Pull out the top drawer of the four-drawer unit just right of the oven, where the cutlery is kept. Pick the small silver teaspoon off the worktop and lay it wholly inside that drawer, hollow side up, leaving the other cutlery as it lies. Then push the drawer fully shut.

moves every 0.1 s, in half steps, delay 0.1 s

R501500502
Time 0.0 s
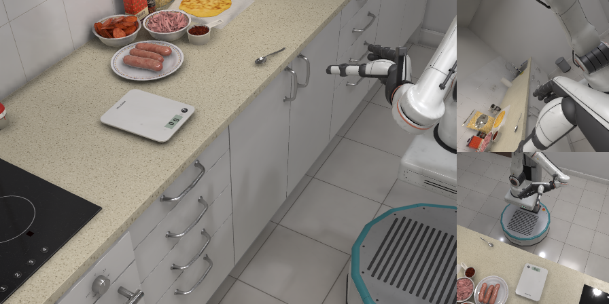C541 R572705568433522571574513566136t521485675i530648677m506649678r482650673l460647646e651646571

R488508497504500495500t500506501i500494501m500494500r500494500l500496502
R470520490510498486500t500511501i500489501m500488500r500488500l500492504
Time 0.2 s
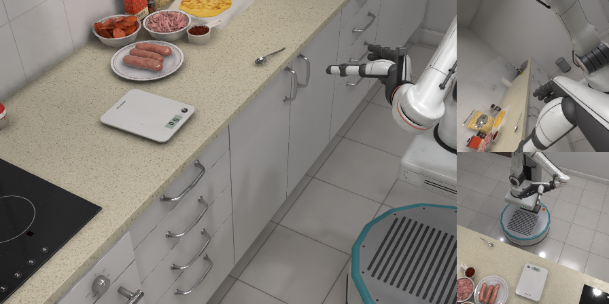C541 R571706568433522571574512566136t521486676i530647678m506648678r482648673l460646646e650646570

R448536480518496478500t500511501i500488501m500488500r500488500
R433548473522496473500t500512500i500489500m500488500r500488500
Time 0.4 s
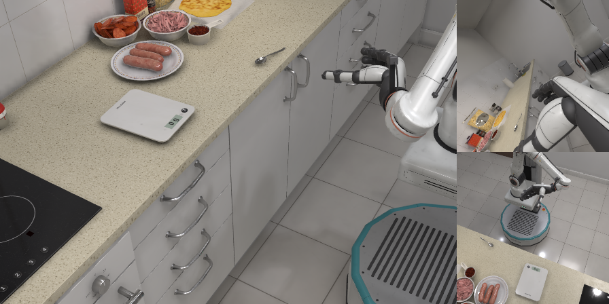C541 R565710566434523572574501568122t522495677i530637678m506638678r482639673l460640649e644648563

R423558469525494469500t500512500i500489500m500488500r500488500l501497502
R422562468525492468500t500512500i500490500m500488500r500488500l501496502
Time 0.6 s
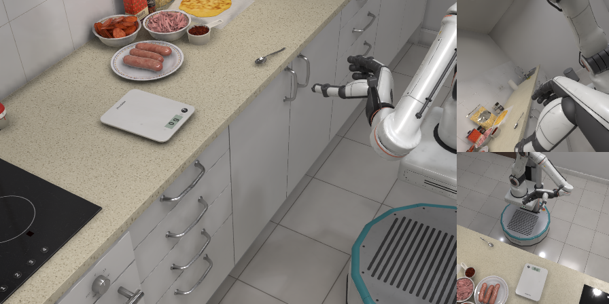C541 R557716562436523573572487568107t522502677i530630678m506631678r482631673l460639650e634652555

R419562470525490468500t500512500i500489500m500488500r500488500
R420562468523488469500t500512500i500489500m500488500r500488500l500494503
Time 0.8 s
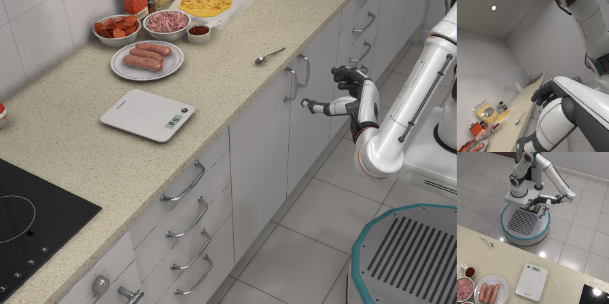C541 R548723559437524574568471567093t521510677i530624678m506623678r482624673l461636651e626658547

R420562466522486471500t500510500i500489500m500488500r500488500l500493503
R422562466522486471500t500510500i500489500m500488500r500488500l500491503
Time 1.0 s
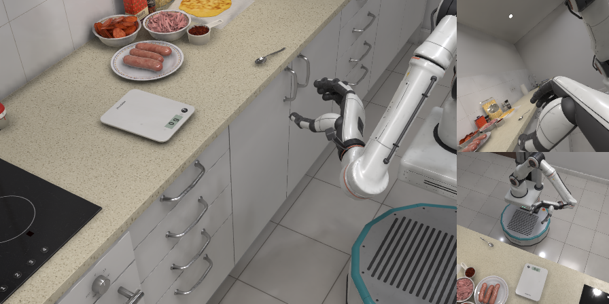C541 R540730555437525574562458567077t521517677i530616678m506615678r482616673l461631654e618665541

R421562464523486469500t500509500i500488500m500488500r500488500l500489502
R421560464523486469500t500509500i500495500m500495500r500495500l500488501
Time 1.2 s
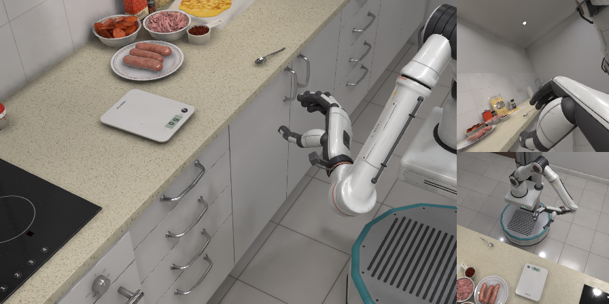C541 R533736552437526574556448565068t521521677i530611678m506610678r482610673l461627655e615669538

R421562464524484471500t500507500i500494500m500496500r500496500l500489500
R421562464524484471500t500505499i500495499m500497499l500488499
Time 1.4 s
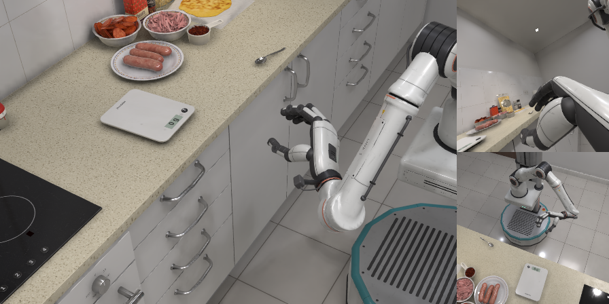C541 R522745547437526573544434561057t521528677i530606678m506605678r482606673l461616656e606681532

R423562465525484469500t500499500i500497500m500498500l500501499
R423562465525486469500t500502500i500497500m500499500l500499500
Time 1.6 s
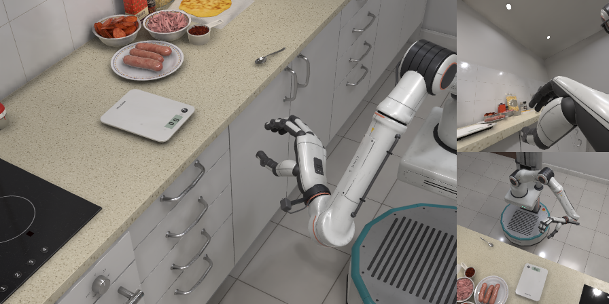C541 R513752543437526573533424556052t522529676i530602678m506603677r482604673l461611655e601689529

R421564464527486470500t501512498i500494499m500497499l500496500
R422562466526486472500t500501500i500501500m499500500l500496500
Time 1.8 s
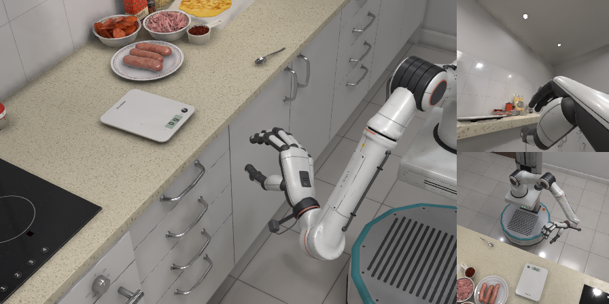C541 R507757541437526573525418551051t521530676i530602678m506603678r482604673l461613655e599694527

R422562466526486472500i500503500m500501500l500496500
R423562465528486472500
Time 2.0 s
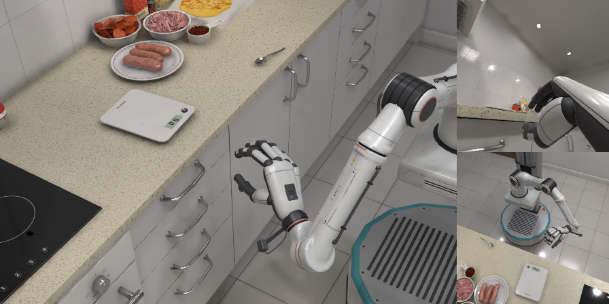C541 R496766536437525574511409540049t522532676i530602678m505603677r482604673l461609655e593708525

R425560465528486472500
R428558466528486474500
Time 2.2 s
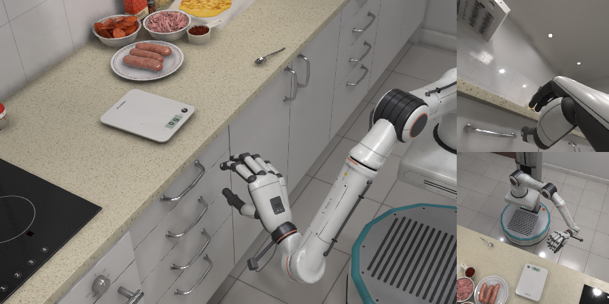C541 R488773532438524574500405530052t521530676i530603678m506603677r482604673l461607655e590718525

R439550471524486480500
R458536478519488484500
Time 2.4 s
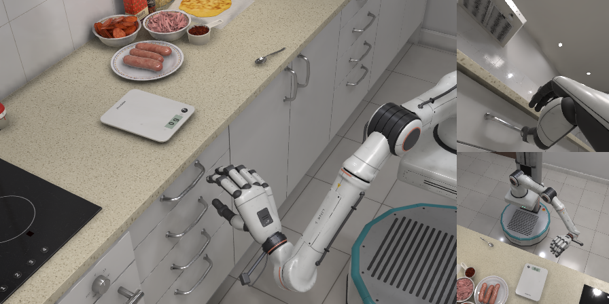C541 R481780529437522574491403521052t521530676i530603678m506603677r482604673l461607655e588727525

R476518487510492492500
R491504494503494497500
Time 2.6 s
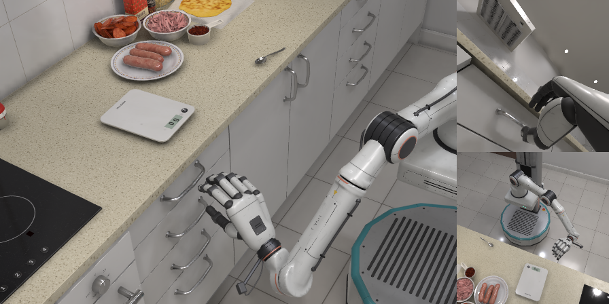C541 R478782528436521574487402516052t521530676i530603678m506603677r482604673l461607655e588731525

hold
hold
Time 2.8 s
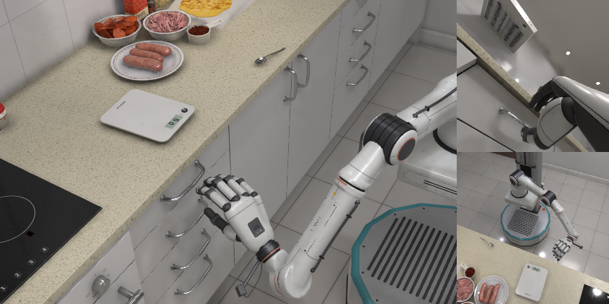C541 R477782527435521573486402515052t521530676i530603678m506603677r482604673l461607655e588731525

hold
hold
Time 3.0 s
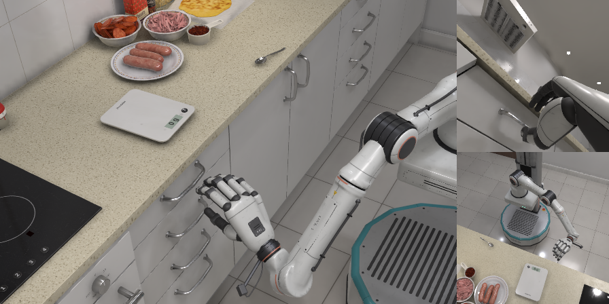C541 R477782527435521573486402515052t521530676i530603678m506603677r482604673l461607655e588730525

hold
R502494501
hold
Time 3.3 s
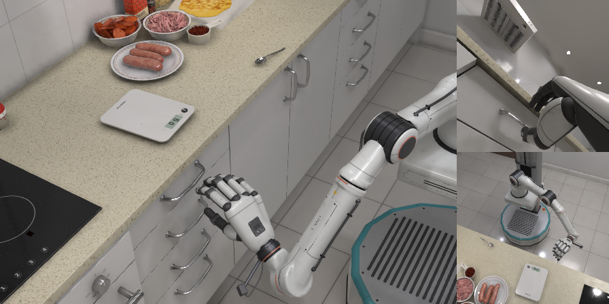C541 R477782527435521573486402516052t521530676i530603678m506603677r482604673l461607655e588730525

hold
hold
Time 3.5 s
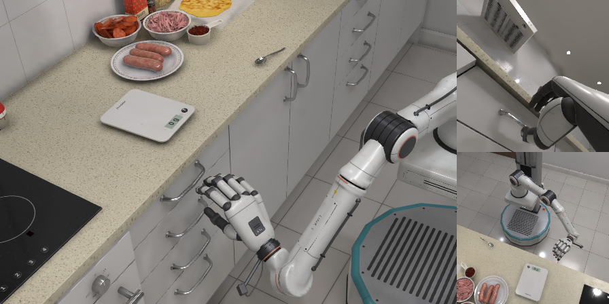C541 R477782527435521573486402516052t521530676i530603678m506603677r482604673l461607655e588730525

R488506520500502500500t500503500i500497500m500497500r500496500l500497500
R474512536t500505500i500495500m500496500r500495500l500495500
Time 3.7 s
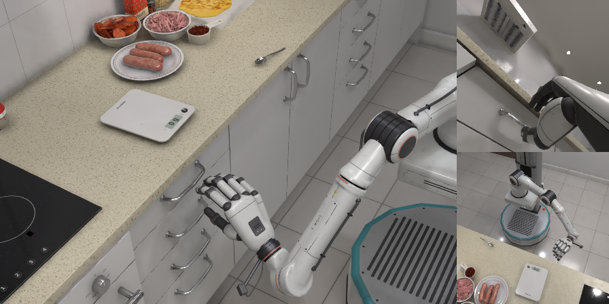C541 R477782527435521573486402516052t521530676i530603678m506603677r482604673l461607655e587731526

R464518550500502500500m500496500r500495500
R462516550499502502500t500504500i500495500m500496500r500495500l500495500
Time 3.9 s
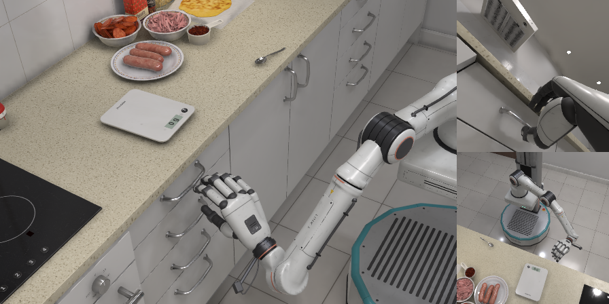C541 R474783531436521574486402516047t521532676i530600678m506601677r482601673l461604655e586732527

R464510542t500503500i500495500m500496500r500495500l500495500
R467504530t500503500i500495500m500496500r500495500l500495500
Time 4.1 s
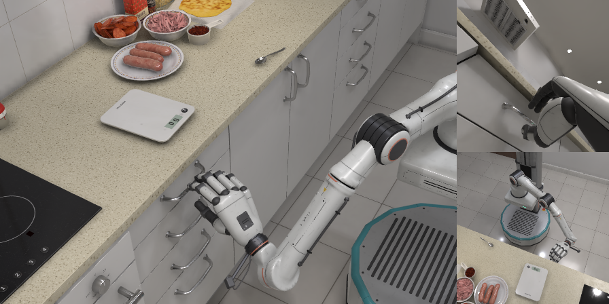C541 R470785536437521574486402516042t522535676i530598678m506599677r482598673l461602655e584736530

R471500523t500504500i500495500m500496500r500495500l500495500
R474498520t500504500i500495500m500496500r500495500l500495500
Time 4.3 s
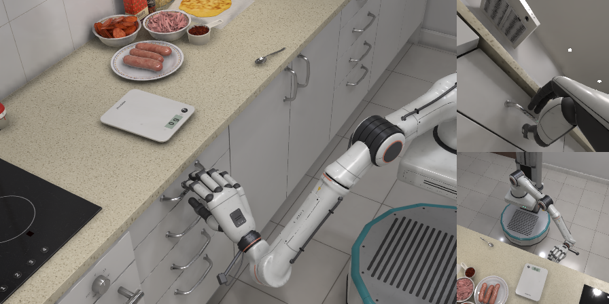C541 R465786540437521574487402516036t522537676i530593678m506595677r482594673l461598655e582740533

R487498511t500504500i500495500m500496500r500495500l500495500
R497496503t500504500i500495500m500496500r500495500l500495500
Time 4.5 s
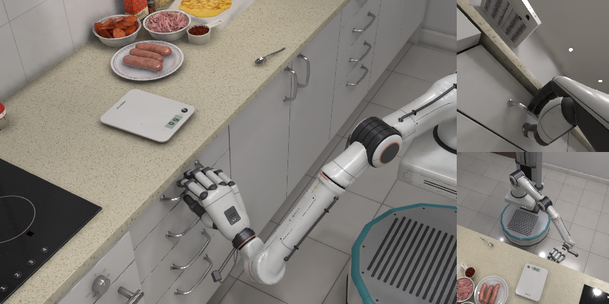C541 R462786542437521574487402516030t522540677i530590678m506593677r482590673l461594655e582742535

Rt500504500i500495500m500496500r500495500l500495500
Rt499504500i500495500m500496500r500495500l500495500
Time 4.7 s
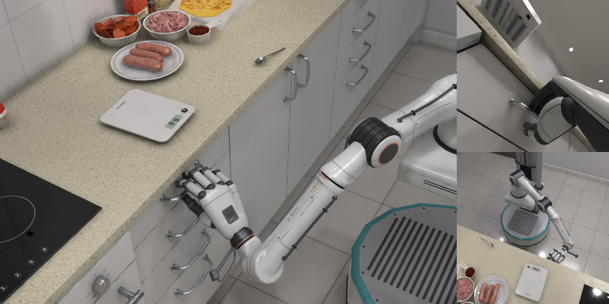C541 R462786542436521574487402516025t522542677i530587678m506590678r482587673l461591655e582741535

Rt499504500i500495500m500496500r500495500l500494500
Rt500504500i500495500m500496500r500495500l500494500
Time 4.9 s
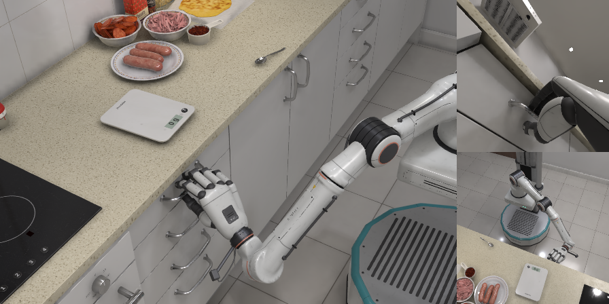C541 R462786542436521574487402516021t522544677i530585678m506588678r482585673l461589655e582741535

Rt500504500i500495500m500496500r500500499l500494500
Rt500505500i500495500m500496500r500501499l500494500
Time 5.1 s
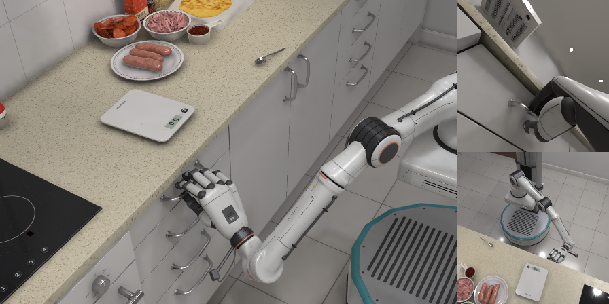C541 R462786542436521574487402516016t521546677i530582678m506586678r482583673l460585655e582741535

Rt500505500i500495500m500496500l501494500
R504498501500500500500t500505500i500495500m500496500
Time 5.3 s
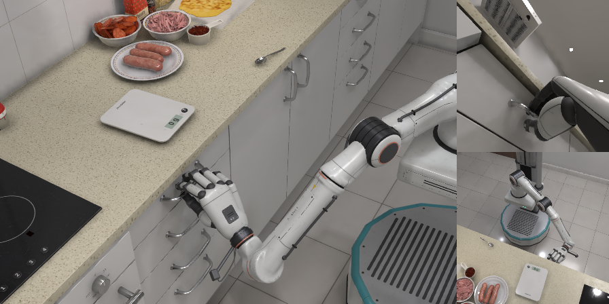C541 R462786542436521574486402516009t521550677i530578678m506583678r482585673l460580655e582741535

Rt500505500i500496500m500496500
Rt500505500m500496500
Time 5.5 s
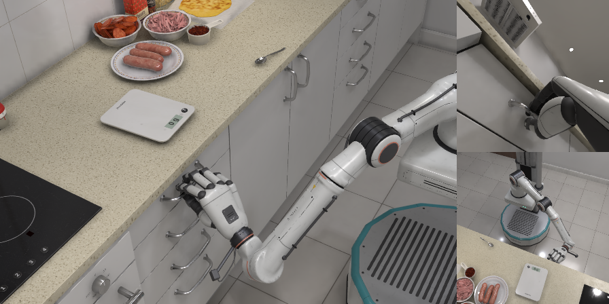C541 R462786542436521574486402516005t522552677i530576678m506581678r482585673l461577655e582741535

R502498501t500505500m500496500
Rt500505500m500496500
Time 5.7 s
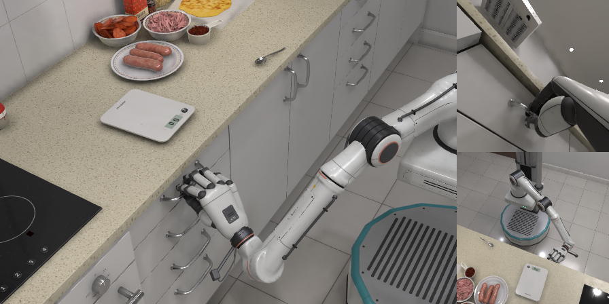C541 R462786542436521574486402516000t522556677i530575679m506578678r482585673l461577655e582741535

Rt500505498i500495498m500500499l500497500
Rt502516494i499488496m500498498r500498499l500496500
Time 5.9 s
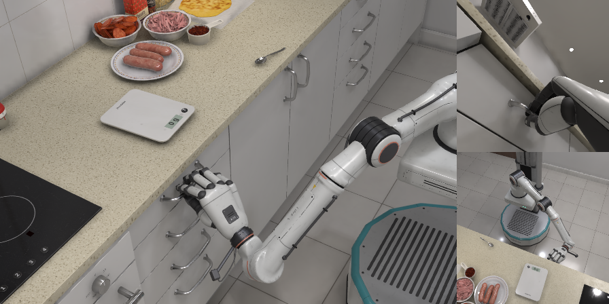C541 R462786542436521574486402516000t521557677i530575679m506576678r482585673l461577655e582741535

Rt503527488i498482493m500495497r500496499
Rt503529487i498481492m500494497
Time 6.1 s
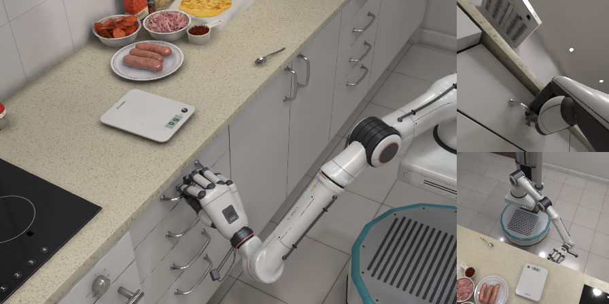C541 R462786542436521574486402516000t522559676i530574679m506576677r482585672l461574655e582741535

Ri498480492m500494498
Rt504528488r501496499
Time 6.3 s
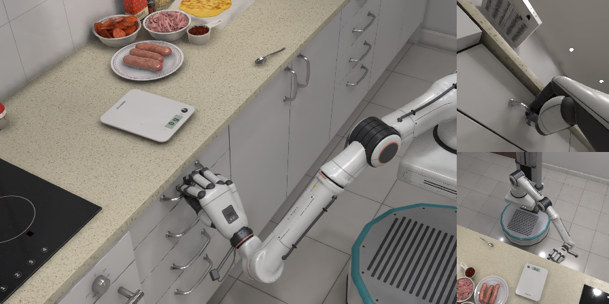C541 R462786542436521574486402516000t521560675i529574679m506574676r482584672l461573655e582741535

R507496498
R517496492i500479491
R527496485t505529488
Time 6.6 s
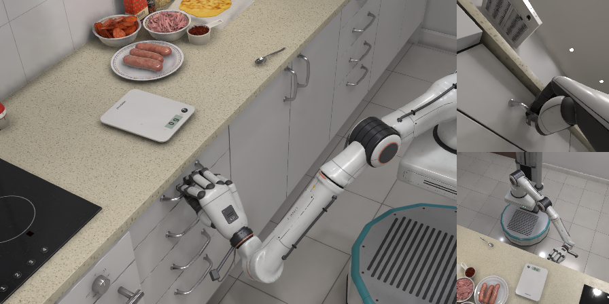C541 R462786542436521574486402516000t521560675i528574679m506574677r482584673l461573655e582741535

R540498476
R551498464t502529487i495481492m501494497
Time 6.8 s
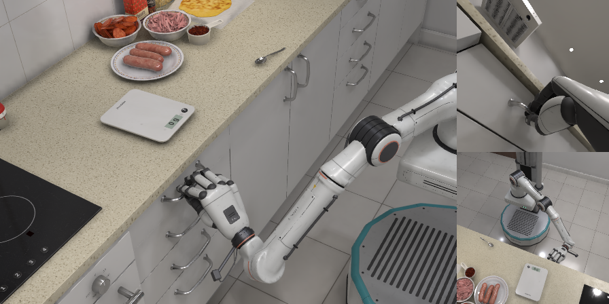C541 R464786542436521574486402516000t523560676i533573679m506574677r483584673l461573655e582738533

R566496454499500498500
R572496449495500495500
